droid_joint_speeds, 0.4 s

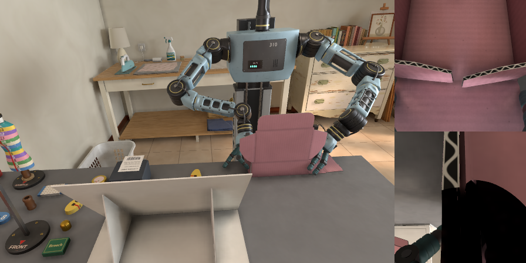R joints 47 43 -79 112 12 -69 -13, 518 -133 783, 67 1 -74, -2 100 0, 112, tips 19 -92 115, 19 96 112, -19 12 128, -19 -10 129. L joints 55 47 -79 88 108 -49 22, 480 88 780, 2 -69 -72, -100 -1 -1, 112, tips 18 74 127, 19 -79 124, -19 -74 125, -19 70 127. Torso joints 658. Base. Camera 1236 -294 1332, -88 -3 -47, 0 100 -6

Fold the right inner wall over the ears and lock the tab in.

[-0.06, 0.00, -0.03, -0.04, -0.17, 0.09, 0.07, 0.00, 0.000, 0.000, 0.000, 0.000, 0.000, 0.000, 0.000, 0.000, 0.000, 0.000, 0.000, 0.000, 0.00, -0.01, 0.00, -0.01, 0.00, 0.00, 0.00, 0.00, 0.000, 0.000, 0.000, 0.000, 0.000, 0.000, 0.000, 0.000, 0.000, 0.000, 0.000, 0.000, 0.000, 0.000, 0.000, 0.000]
